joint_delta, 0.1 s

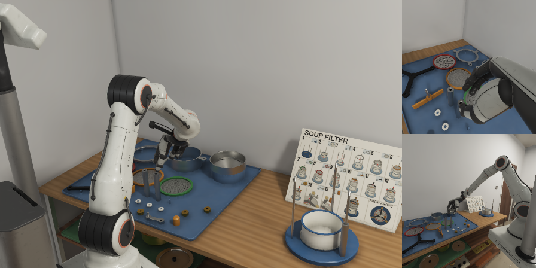R joints -23 25 105 51 44 -72, 545 390 173, -30 29 -91, 70 71 -1, 33, tips 21 39 177, 34 93 178, 9 94 178, -14 57 94, -31 56 85. Torso joints 519. Base. Camera -415 -874 1036, 62 66 -42, 71 -70 -4

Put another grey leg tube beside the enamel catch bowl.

R498502502505496498501t500500500i500500500r500500500l500500500 B500500500
